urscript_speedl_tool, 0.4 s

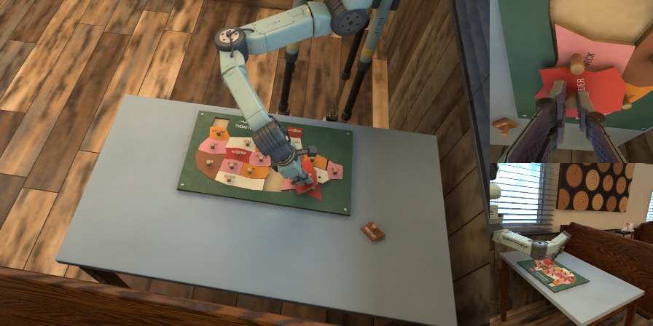R 180 1009 556, 47 88 4, -8 0 100, 12. Base. Camera 1069, 0 86 51, 100 0 0

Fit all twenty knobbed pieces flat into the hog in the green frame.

speedl(in_tool([-0.009, 0.000, -0.020, 0.00, 0.00, 0.00]), a=5)
rq_move(239)
set_base([0.000, 0.000, 0.000])
